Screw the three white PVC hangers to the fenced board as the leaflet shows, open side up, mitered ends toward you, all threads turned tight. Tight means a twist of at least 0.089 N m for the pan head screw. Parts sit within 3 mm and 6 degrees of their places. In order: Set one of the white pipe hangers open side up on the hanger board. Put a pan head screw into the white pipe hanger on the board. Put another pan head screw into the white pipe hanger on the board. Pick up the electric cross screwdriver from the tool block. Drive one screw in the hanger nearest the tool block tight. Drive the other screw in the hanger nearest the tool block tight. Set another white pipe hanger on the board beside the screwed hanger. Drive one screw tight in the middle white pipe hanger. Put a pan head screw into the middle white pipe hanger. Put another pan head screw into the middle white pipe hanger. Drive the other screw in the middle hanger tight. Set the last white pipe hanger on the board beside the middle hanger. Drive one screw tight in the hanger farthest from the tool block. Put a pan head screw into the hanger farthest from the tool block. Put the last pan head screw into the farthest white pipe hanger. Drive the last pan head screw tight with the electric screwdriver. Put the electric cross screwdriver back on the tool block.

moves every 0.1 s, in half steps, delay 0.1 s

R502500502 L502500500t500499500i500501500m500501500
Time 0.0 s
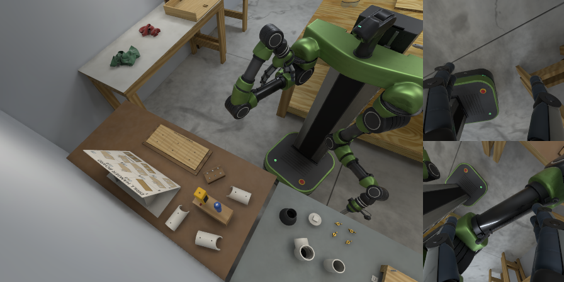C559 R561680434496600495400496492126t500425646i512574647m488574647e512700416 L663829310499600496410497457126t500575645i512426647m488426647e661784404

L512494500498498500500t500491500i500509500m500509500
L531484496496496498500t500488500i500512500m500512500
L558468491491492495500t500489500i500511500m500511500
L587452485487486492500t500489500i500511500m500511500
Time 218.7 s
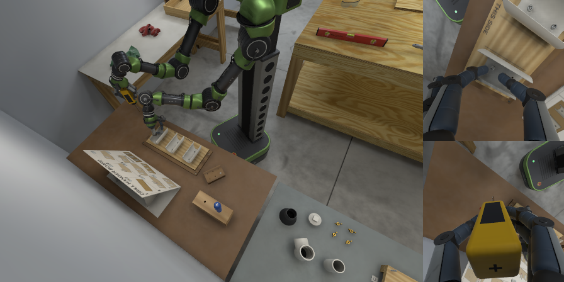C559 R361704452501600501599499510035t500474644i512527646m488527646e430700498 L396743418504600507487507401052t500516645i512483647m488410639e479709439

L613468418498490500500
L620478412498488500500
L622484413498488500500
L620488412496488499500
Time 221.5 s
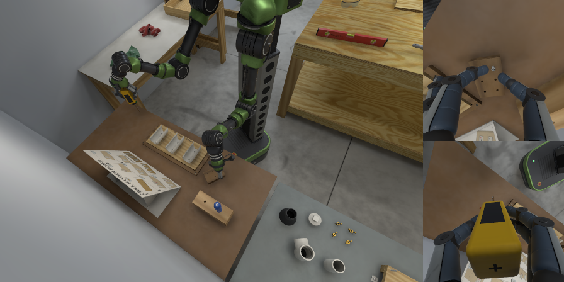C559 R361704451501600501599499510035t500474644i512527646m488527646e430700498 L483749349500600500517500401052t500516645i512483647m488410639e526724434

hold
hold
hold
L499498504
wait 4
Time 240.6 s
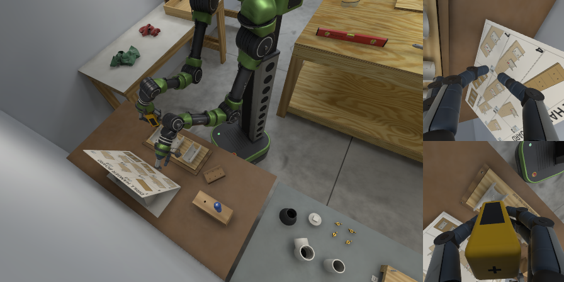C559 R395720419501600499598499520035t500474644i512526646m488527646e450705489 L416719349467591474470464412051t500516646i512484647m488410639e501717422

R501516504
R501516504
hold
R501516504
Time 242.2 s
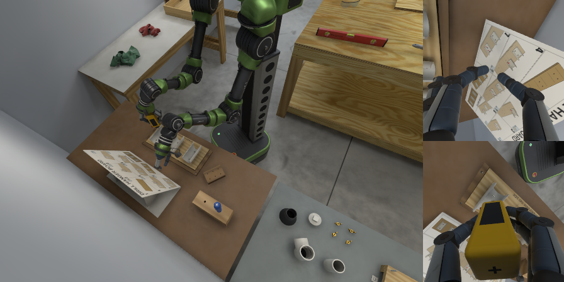C559 R395721419501600499598499521035t500474644i512526646m488527646e450705490 L416719349467591474470464412051t500516646i512484647m488410639e501717422

hold
hold
hold
R501518504
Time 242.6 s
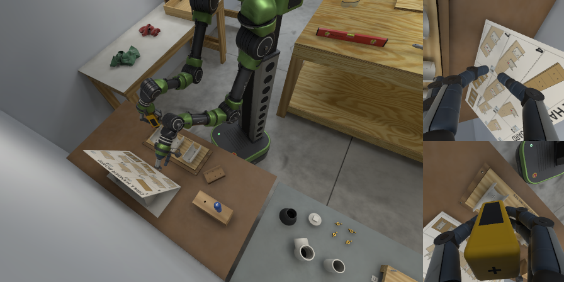C559 R395721419501600499597499522035t500474644i512526645m488527646e450705490 L416719349467591474470464412051t500516646i512484647m488410639e501717422

hold
R501516504
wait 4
R501518504
hold
hold
R501512504500492498500t500533484i500473491
R501506504500482498500
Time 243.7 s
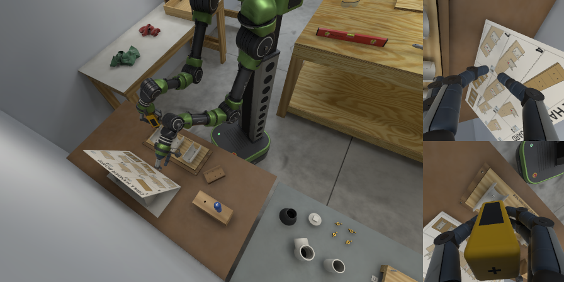C559 R395721419501600499598499522035t500474644i512526645m488527646e450705490 L416719349467591474470464412051t500516646i512484647m488410639e501717422

R501500504
R501494504502488500500
R501488504
R502478502
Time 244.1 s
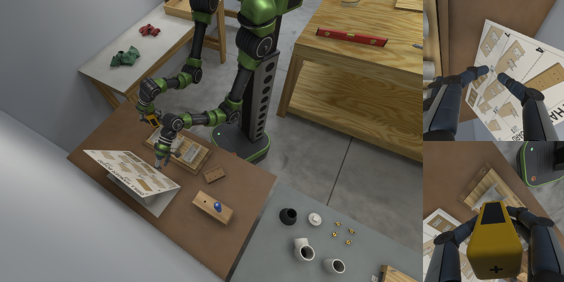C559 R395721419502600499595498530035t500475644i512527646m488527646e450706491 L415719349467591474470464412051t500516646i512484647m488410639e501717422

R500464500
R497454494498504502500
R485456476498510502500
R473466460498516500500
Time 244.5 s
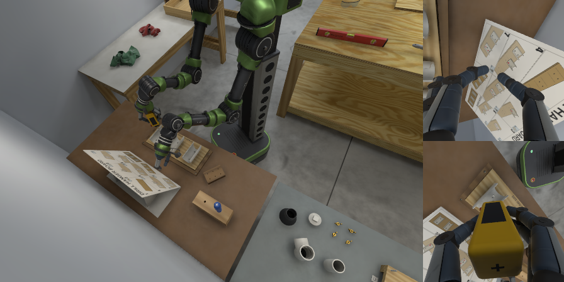C559 R395718419502600500595498531035t500475644i512527646m488527647e449705489 L415719349467591474470464412051t500516646i512484647m488410639e501717422

R466476451498516500500
R467484456500514500500
R476488467500512502500t500532485i500471489m500471489
R483490476
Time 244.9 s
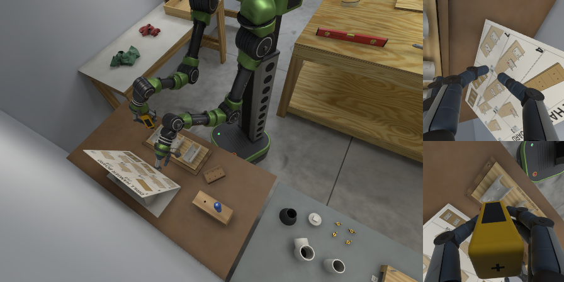C559 R391714413502600499597499524035t500475644i512527646m488527647e445698483 L415719349467591474470464412051t500516646i512484647m488410639e501717422

R490492485498506502500
R493492489
R495494495
R498496500500502500500
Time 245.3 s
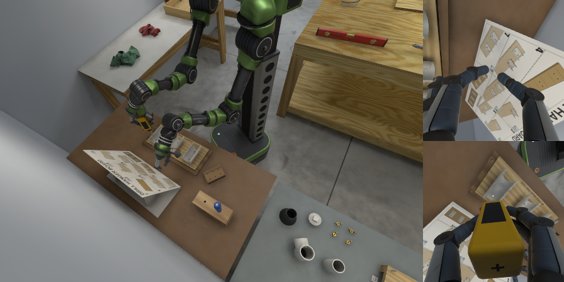C559 R388713409501600498598499519035t500475644i512527646m488527647e444695480 L415719349467591474470464412051t500516646i512484647m488410639e501717422

hold
hold
hold
hold
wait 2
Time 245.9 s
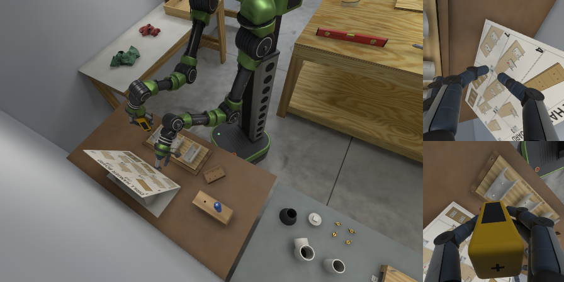C559 R387713408501600499598499518035t500475644i512527646m488527647e444694480 L415719349467591474470464412051t500516646i512484647m488410639e501717422

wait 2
R502510502500498498500
R502522500502498496500
R500530500502496496500
R500526500502498496500
R500518502
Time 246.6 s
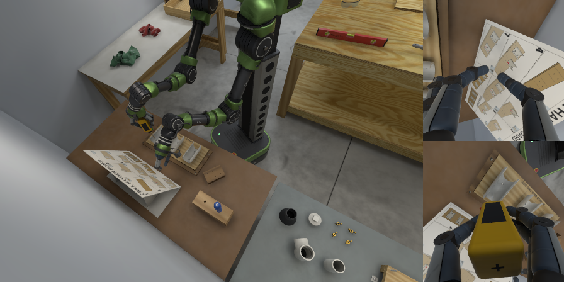C559 R387716408503600500598498520035t500475644i512527646m488527647e444694480 L415719349467591474470464412051t500516646i512484647m488410639e501717422

R502512502
hold
hold
hold
